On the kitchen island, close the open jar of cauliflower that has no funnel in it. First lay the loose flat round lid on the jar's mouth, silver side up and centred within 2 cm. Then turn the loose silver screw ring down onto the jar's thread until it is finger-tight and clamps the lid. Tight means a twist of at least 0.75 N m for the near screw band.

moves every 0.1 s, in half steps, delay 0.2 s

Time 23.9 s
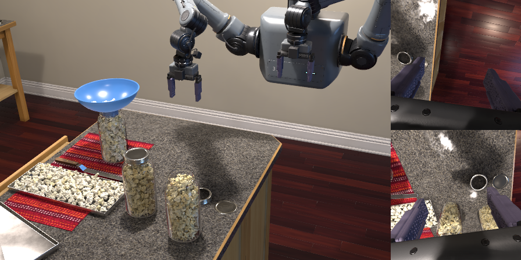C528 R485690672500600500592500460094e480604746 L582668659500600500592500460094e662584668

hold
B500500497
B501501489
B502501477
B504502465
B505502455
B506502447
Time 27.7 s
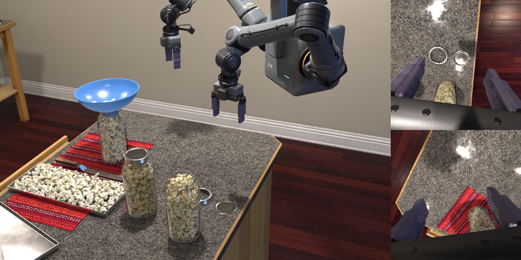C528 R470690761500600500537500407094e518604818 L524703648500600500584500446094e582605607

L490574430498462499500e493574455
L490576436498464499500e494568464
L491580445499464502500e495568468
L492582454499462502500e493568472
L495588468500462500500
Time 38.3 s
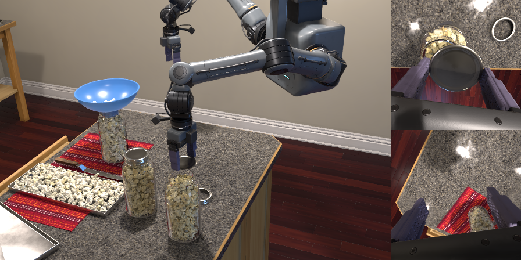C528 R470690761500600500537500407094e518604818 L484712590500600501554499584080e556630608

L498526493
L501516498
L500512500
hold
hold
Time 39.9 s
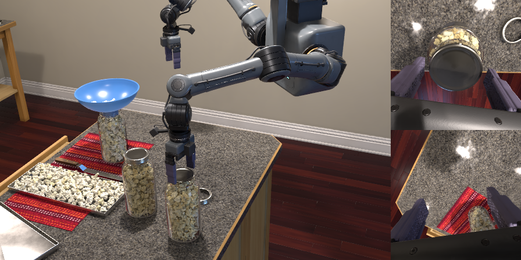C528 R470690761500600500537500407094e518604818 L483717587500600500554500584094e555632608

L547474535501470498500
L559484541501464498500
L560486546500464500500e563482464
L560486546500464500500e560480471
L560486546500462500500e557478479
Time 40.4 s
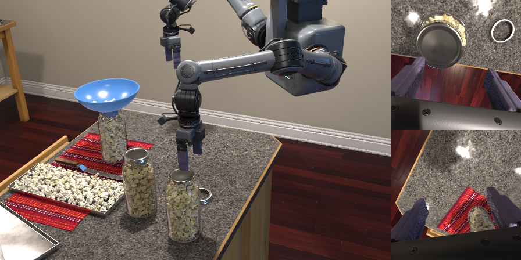C528 R470690761500600500537500407094e518604818 L493709594500600500537500593094e566627601

L562488547501462498500e554484482
L562488545503464499500e551484485
L558488545503464499500e548480490
L556490544501464498500
L550498542501462498500
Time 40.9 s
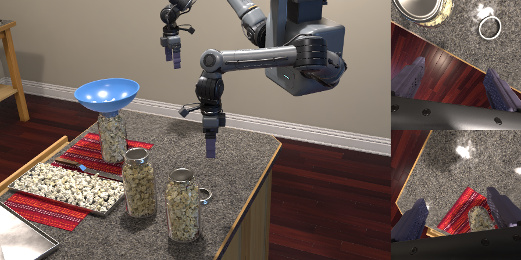C528 R470690761500600500537500407094e518604818 L509705607499600500503500600094e582622595

L543504540501462498500
L533510536500464500500
L523516534500464500500
L514526531503464499500
L505532527503464499500
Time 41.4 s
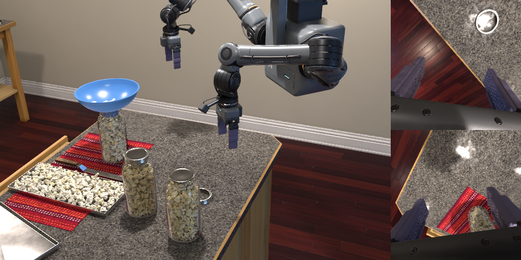C528 R470690761500600500537500407094e518604818 L522705618500600499468501595094e590622592

L497540525500462500500e480510501
L490546522500462500500
L480554520500464500500
L470560517500464500500
L467564515500464500500
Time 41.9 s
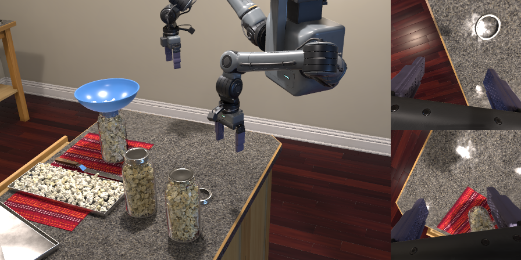C528 R470690761500600500537500407094e518604818 L523716626500600500434500575094e583627592

L465566515500464500500
L465566515500464500500
L465566515499464502500
L465566513499464502500
L465566513500464500500
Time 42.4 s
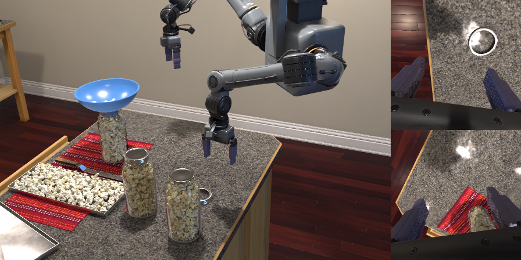C528 R470690761500600500537500407094e518604818 L513734630501600500412501548094e569637595

L465566515500464500500
L465566515499464502500
L465566515499462502500
L465564515499462502500
L465564515500464500500
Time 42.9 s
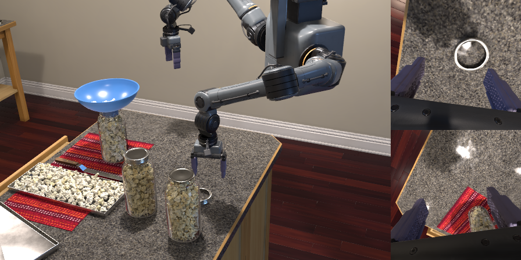C528 R470690761500600500537500407094e518604818 L505751633501600500402501518094e559647599

L467562513502468501500
L480538507501480503500
hold
hold
L500500500
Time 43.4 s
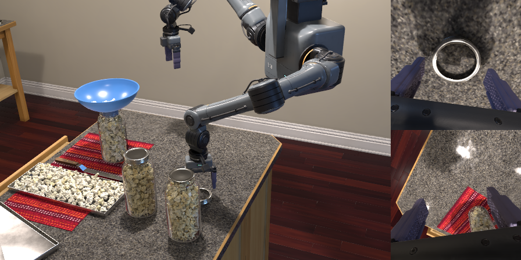C528 R470690761500600500537500407094e518604818 L496767637500600500401500488094e551660604

L500502500
L500512500e495502507
Re500500500 L502522501e493506508
L502526501
L503526499
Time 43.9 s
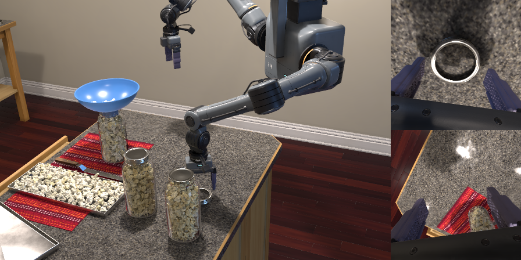C528 R470690761500600500537500407094e518604818 L496768637500600500401500488094e550660605

L498522499
L500522500
L502520501
L500516500
L498510499
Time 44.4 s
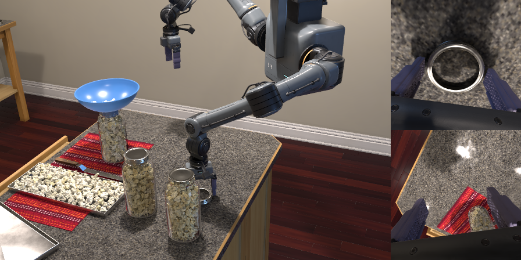C528 R470690761500600500537500407094e518604818 L496775637500600500401500488094e549664606

hold
L500500500
hold
L500498500500500500460
L500500500500500500460
L500500500500500500460
hold
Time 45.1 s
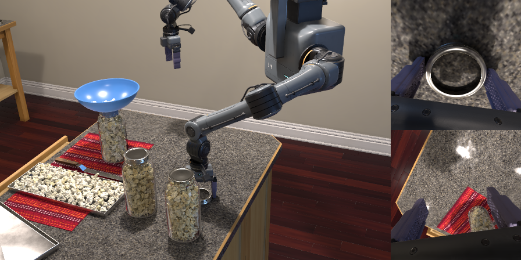C528 R470690761500600500537500407094e518604818 L496777637500600500401500488094e549665606

L500500500500500500460
L500500500500500500490
R499506504499500502500 L500496500500500500490
R492538521493496506500 L502472501500498500490
R488574538487490512500 L504446501500492500500
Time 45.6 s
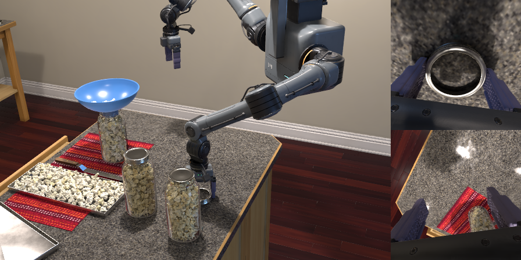C528 R470690761500600500537500407094e518604818 L496777637500600500401500488088e549665606

R486590548484488515500 L508438501500482500500
R486590548483488517500 L514440503502470501500
R486590548483488517500 L516440504502464501500e522468481
R488586544485490516500 L515444501503466499500
R489566530489492513500 L510458502501474498500
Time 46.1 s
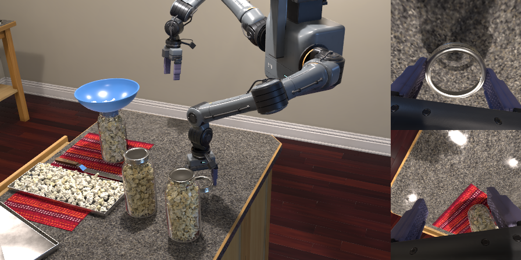C528 R467711772488598486546493411094e519620835 L499762637498600501404499471088e553659602

R494544517492494510500 L507474503500484500500
R495530513495496509500 L506480502500488500500
R495530513495496507500 L506480500500488500500
R495530513493496506500e519570524 L506480500502488501500
R496532511493496506500e520560520 L504480501502488501500
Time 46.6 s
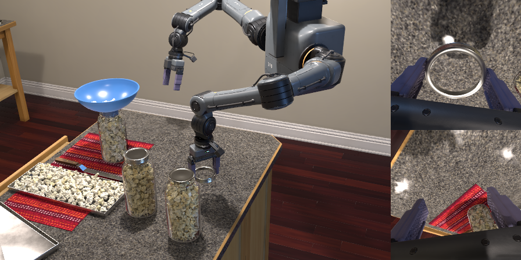C528 R465726779480595476553490415094e525642850 L501753638498600501412499452088e557654599

R498542495489492511500e521512512 L507472503500482500500
R497552484485490516500e521476508 L509460504500476500500
R504554474483490517500 L512454502502474501500e515472493
R509544441483488517500 L515448501502470501500e519456494
R515530409485490516500 L515444501502466501500e521456495
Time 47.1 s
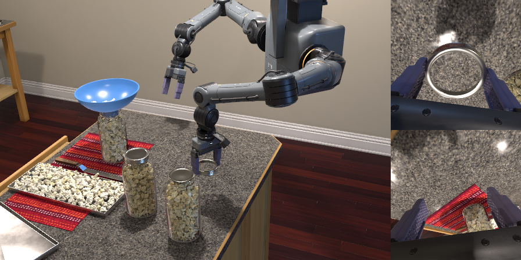C528 R464737778472590465560488421094e530650854 L503745638497600501422499438088e560651597

R520514394486492514500 L515440501502464501500e523456496
R520500394487492512500 L516440502502464501500e521452501
R518496394489492511500 L516442504502464501500e524458498
R519496392489492511500 L516442504502464501500e523458502
R519494392489492511500 L513442500502464501500e525454503
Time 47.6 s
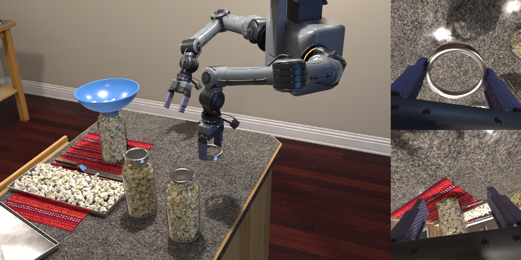C528 R468742753465580451568486428094e527670853 L507729639495600502446499416088e566639596

R518494394489492511500 L510446497502464501500e525452507
R518496394489492511500 L509454493502464501500e523460507
R520496394489494511500 L506458489502464501500e521474501
R520494394488494510500 L501462485502464501500e520484497
R520496394488492508500 L496468482502464501500e518478503
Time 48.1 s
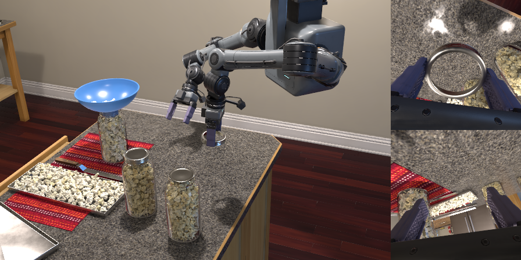C528 R473741723461571441575487435094e520701838 L510714638493600501479500402088e573627597

R520496394489492511500 L494474476502464501500e515476506
R520494394489492511500 L490478471501464503500e512486502
R522494395489492511500e498550425 L487484467501464503500
R520494394489494511500e500544425 L484490464502464501500
R520496394488494510500e504538427 L479494458502464501500
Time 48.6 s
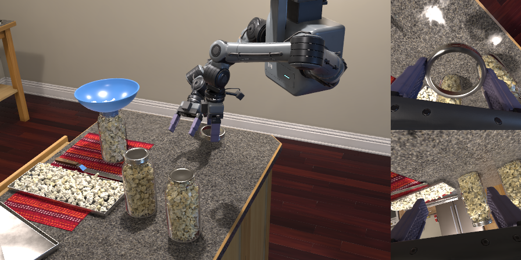C528 R479739690459559430581489443094e517722813 L508706631492600500517502402088e578622597

R520496394488492510500 L477500453499464502500
R520494396489492511500 L473506452499464502500
R520494396489492511500 L470510448501464503500
R520494396488492510500 L469510446501464503500
R522496397487494512500e497506422 L469510446501464503500
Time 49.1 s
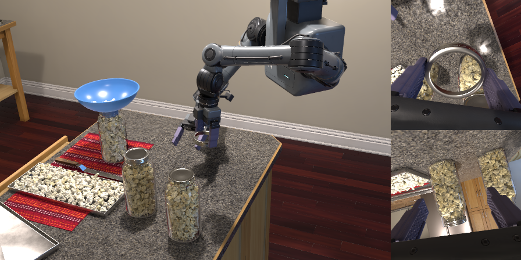C528 R484738661459548422586492450094e517730791 L501707618491600498550503413088e577624596

R520494396489494513500 L468510448501464503500
R520494396489492511500 L471510446501464503500
R520494394488492510500 L471510446501464503500
R520496396488492510500 L469510446502464501500e477508511
R517496397488492510500 L469510446500466500500
